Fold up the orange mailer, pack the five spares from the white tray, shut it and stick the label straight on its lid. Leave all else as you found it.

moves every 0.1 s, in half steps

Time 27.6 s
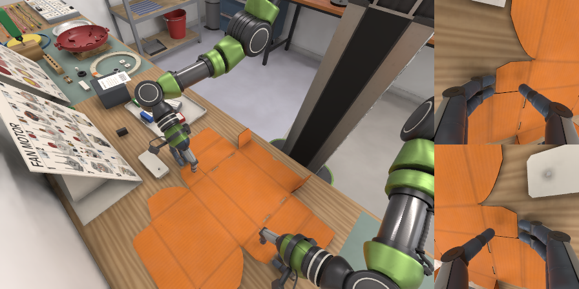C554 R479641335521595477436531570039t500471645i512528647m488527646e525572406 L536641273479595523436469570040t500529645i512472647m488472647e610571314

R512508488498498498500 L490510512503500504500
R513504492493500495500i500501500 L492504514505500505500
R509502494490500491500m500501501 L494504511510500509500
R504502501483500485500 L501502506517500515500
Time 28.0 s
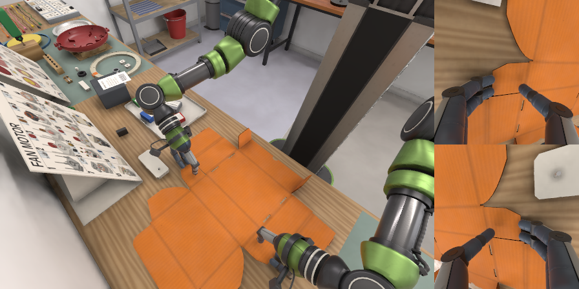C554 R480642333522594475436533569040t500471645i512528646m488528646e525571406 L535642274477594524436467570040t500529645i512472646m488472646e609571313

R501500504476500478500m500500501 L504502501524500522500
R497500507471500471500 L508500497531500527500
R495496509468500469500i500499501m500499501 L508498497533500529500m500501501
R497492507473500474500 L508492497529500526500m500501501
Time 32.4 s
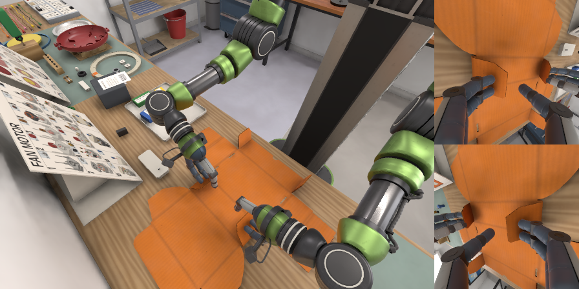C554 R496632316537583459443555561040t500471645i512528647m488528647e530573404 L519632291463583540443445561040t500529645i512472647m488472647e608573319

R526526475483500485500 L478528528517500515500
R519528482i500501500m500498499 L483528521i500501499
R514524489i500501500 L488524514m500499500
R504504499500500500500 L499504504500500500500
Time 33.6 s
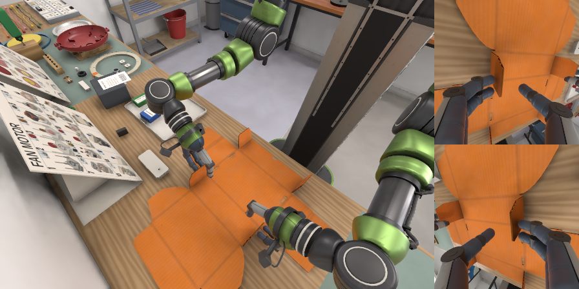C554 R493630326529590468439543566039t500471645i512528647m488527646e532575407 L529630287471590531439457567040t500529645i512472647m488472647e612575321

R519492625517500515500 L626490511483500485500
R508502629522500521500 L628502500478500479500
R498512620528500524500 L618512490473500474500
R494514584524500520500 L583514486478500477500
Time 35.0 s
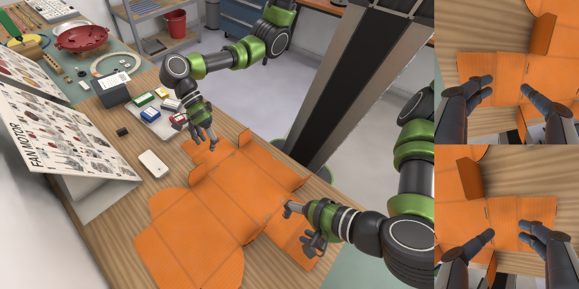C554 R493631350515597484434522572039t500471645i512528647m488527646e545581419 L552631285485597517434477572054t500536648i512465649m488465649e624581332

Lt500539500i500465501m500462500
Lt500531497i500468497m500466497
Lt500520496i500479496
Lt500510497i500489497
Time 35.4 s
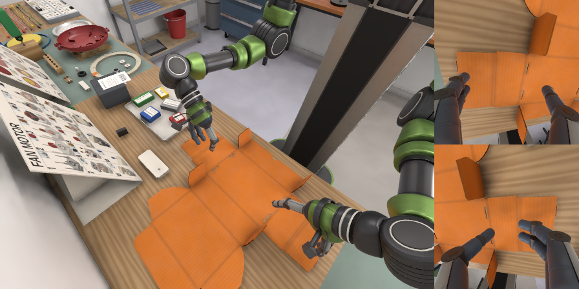C554 R493631350515597484434522572039t500471645i512528647m488527646e545581419 L552631285485597517434477572126t500571646i512428647m488428647e624581332

Lt500505499
hold
Rt500497501i500502501m500503501
Rt500486504i500513503m500514504
Rt500473504i500527503m500530504
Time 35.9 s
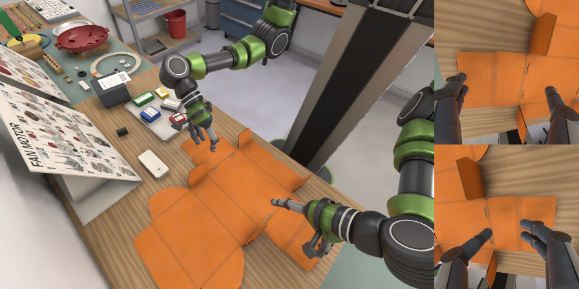C554 R493631350515597484434522572055t500463648i512535649m488535649e545581419 L552631285485597517434477572126t500575646i512426647m488427647e624581332

Rt500465501i500539500m500535501
Rt500469497m500533497
Rt500479496i500521496m500521496
Rt500489497i500510497
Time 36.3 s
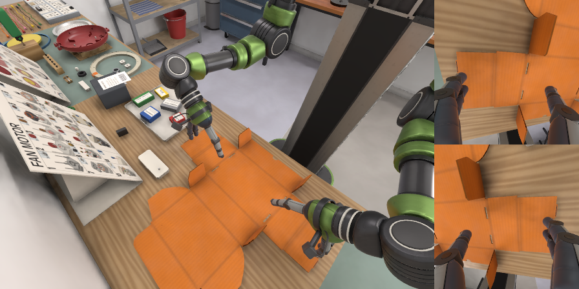C554 R493631350515597484434522572126t500428647i512570648m488572648e545581419 L552631285485597517434477572126t500575646i512426647m488427647e624581332

hold
hold
R493502519502500502500t500508500i500492500m500492500 L519502493498500498500t500492500i500508500m500508500
R486506537505500503500t500511500i500488500m500488500 L538506483495500497500t500488500i500512500m500511500
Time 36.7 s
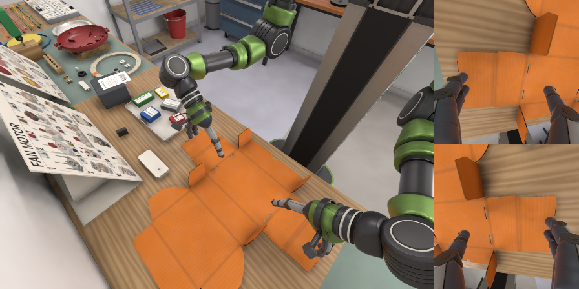C554 R492632350515598484434522572122t500430646i512569647m488569647e545581419 L553632285485598516434478572123t500571646i512431647m488431647e625581332

R481510554505500505500t500511500i500489500 L553510477493500495500t500489500i500511500m500511500
R478510561507500505500t500510499i500489499m500490499 L558510474493500495500t500490499i500511499m500510499
R476512563507500507500t500510499i500489499m500490499 L560512471493500493500t500489500i500511500m500510500
R472514562507500507500t500510500i500489500m500489500 L559514468493500493500t500489500i500511500m500511500
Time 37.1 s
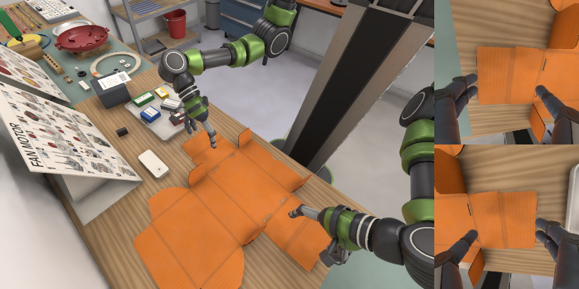C554 R489633359512598487433518572094t500443646i512554646m488555647e546581421 L562633280488598513433482572095t500557646i512445647m488445647e627581333

R469522556t500511500i500488499m500488500 L553520465t500489500i500512500m500511500
R470528548505500505500t500512498i500487495m500488497 L547530466495500495500t500489498i500512496m500511498
R475542535t500511494i500487491m500488493 L534542474t500489494i500512492m500511493
R485552521t500512488i500486486m500487486 L521552482t500488488i500513485m500512488
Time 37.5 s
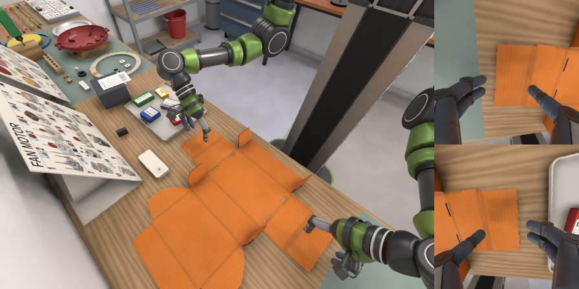C554 R485637366510599489433515573068t500456644i512540642m488541644e545581423 L568637276490599511433485573069t500544644i512459643m488457645e628581332

R494554511t500512486i500489489m500488487 L509554492t500487486i500512488m500512486
R499550504t500512489i500490493m500490491 L504550499t500489489i500511492m500511490
R502540502t500511494i500498497m500492496 L499542504t500489494i500503497m500510495
R506532497t500503498i500496499m500497499 L497532507t500497498i500503499m500503498
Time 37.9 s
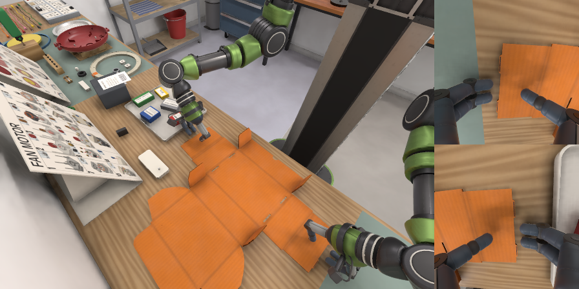C554 R484646367510599490433514573038t500472629i512528631m488527631e544581422 L569646275490599511433486573039t500528630i512472631m488473631e627581331

R509520494t500501500i500499500 L493520509t500498499
R512510490t500503499i500496499m500498499 L492510514t500497499i500504499m500502499
R514504487498500498500t500507497i500494498m500495498 L491504516502500502500t500493497i500506499m500505499
R514502489497500496500t500510495i500492497m500492497 L491502516505500503500t500489496i500509498m500508498
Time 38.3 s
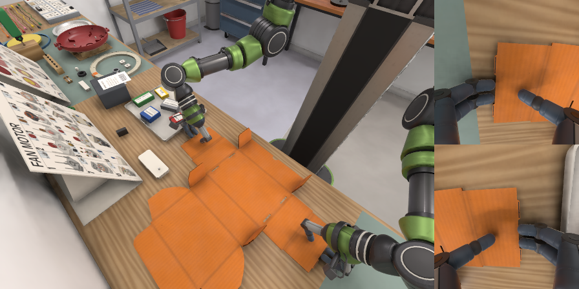C554 R485647365509599490433514573031t500476628i512524629m488524629e544581422 L568647276490599510433486573031t500524628i512476629m488475629e627581332

R511500492490500490500t500508497i500493499m500493499 L491500510510500509500t500491496i500508498m500508498
R509496494483500485500t500497503i500501502m500500502 L493498509517500515500t500504502i500500501m500500501
R507494495476498478500t500494504m500500502 L495496509524500522500t500507504m500500501
R506494497471498473500 L497492507531500527500i500501501m500501501
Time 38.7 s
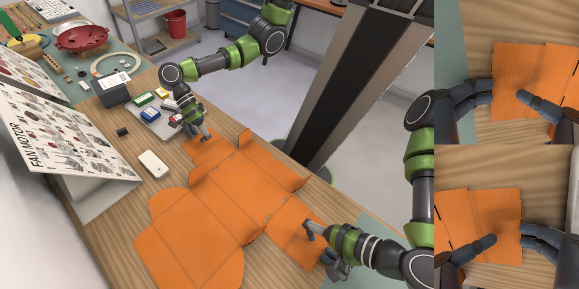C554 R486646365516597482434524571034t500476629i512527631m488527631e543580422 L567646277483597518434476571035t500524629i512473630m488472630e627580330

R504490499466500469500i500498501 L501490504534500531500m500503501
R502486502466500469500i500496500m500496500 L500486502534500531500i500504501m500504501
R502488500 L500488502i500505500m500505500
R504490499490500490500i500494499m500494499 L499490504510500510500i500506500m500506500
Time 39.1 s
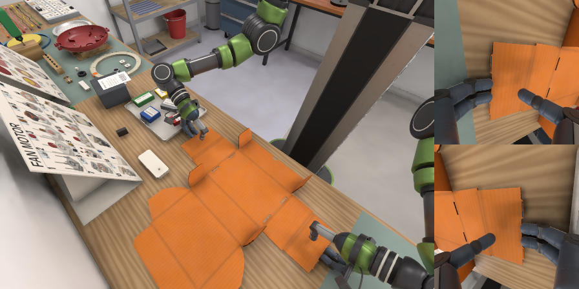C554 R485644365529590468439543566036t500475629i512528632m488528632e537579422 L567644277471590531438457566037t500525630i512472632m488471632e627579325

R506490497502500502500 L497490507498502498500i500507499m500507499
R507486495510500510500i500493499m500493499 L495486509490502490500m500508499
R511480494515498514500i500492498m500492498 L496480511485502486500i500508498m500509498
R513478494517498515500 L494478513483500485500i500509497
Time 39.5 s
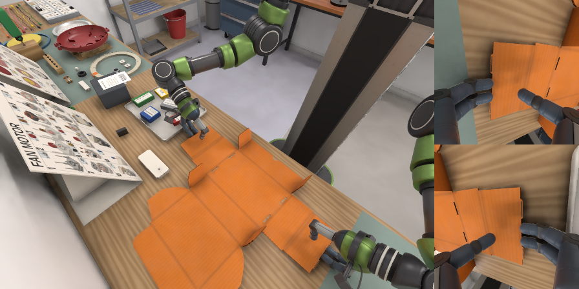C554 R485642365525593473437536568036t500475629i512528632m488528632e539580422 L567642277475593527437464568036t500525630i512472632m488472632e627580326

R513478492519498517500i500491498m500491498 L493478515483500483500m500510497
R512478490519500519500i500491497m500491497 L491478516481500483500i500509497
R516478487526500524500i500491497m500491497 L487478518474500476500i500509497m500509497
R519478482534500531500i500491497m500491497 L483478521466500469500i500509497m500509497
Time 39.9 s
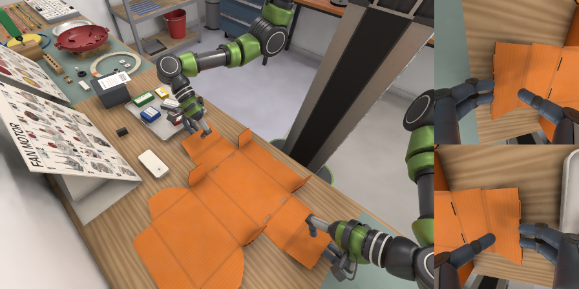C554 R486639364514598485434521572034t500475629i512526631m488525631e544581422 L566639278486598515433479572034t500525630i512475631m488475631e628581331

R525478478541500538500 L480478528459500462500m500509497
R526480475541500540500i500492498m500492498 L478480528459500462500i500508497
R514492487520500521500 L489492516479500481500
R501506504495500497500 L504508499503500504500
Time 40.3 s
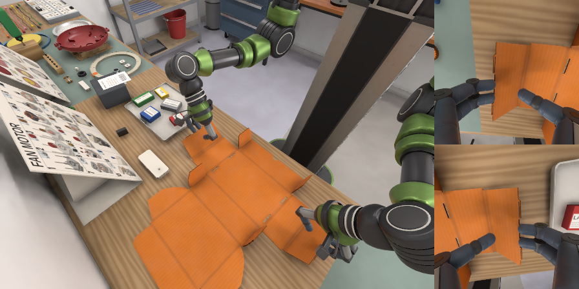C554 R488636362497600503432496573033t500475629i512525631m488525630e549582422 L564636280502600497432504573032t500525630i512476630m488476630e627582336

R485522521481500481500i500492498m500492498 L520522484519500519500
R478530528476500478500 L527530477524500522500
R480532526481500483500 L525532480519500517500i500505499
R485528519488500488500m500496499 L520528484512500512500m500504499
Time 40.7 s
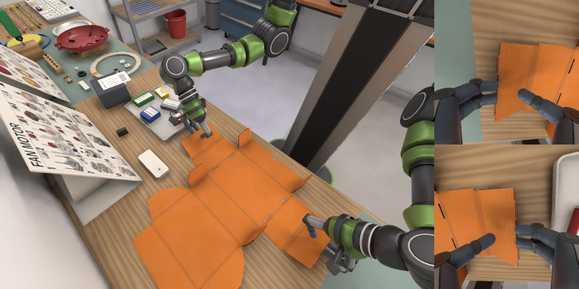C554 R485640365507599492433511573028t500475629i512519629m488519629e546581422 L567640276493599508432489573028t500525630i512481629m488481629e628581334

R492518512493500493500i500498499m500498499 L513518492i500501500m500502500
Ri500500499m500501500 Li500499501m500499500
Ri500504501m500504501 Li500496502m500496501
Ri500506502m500506502 Li500495502m500494502
